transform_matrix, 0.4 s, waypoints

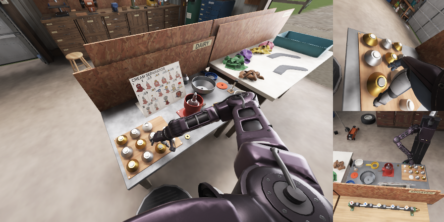R 383 -71 67, -5 -7 -100, 50 86 -9, 81, tips 13 -8 104, 20 86 105, 5 86 105, -8 34 55, -18 34 49. Base. Head -18 50. Camera 124 -26 679, 61 -20 -77, -31 -95 0
matrix: -0.863 0.502 -0.046 0.383 0.504 0.860 -0.073 -0.071 0.003 -0.087 -0.996 0.067; gripper: 0.081; thumb: 0.013 -0.008 0.104; index: 0.020 0.086 0.105; middle: 0.005 0.086 0.105; ring: -0.008 0.034 0.055; little: -0.018 0.034 0.049
base: 0.000 0.000 0.000
head: -0.313 0.873

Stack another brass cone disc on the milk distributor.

matrix: -0.866 0.497 -0.047 0.384 0.499 0.863 -0.077 -0.072 0.002 -0.090 -0.996 0.015; gripper: 0.080
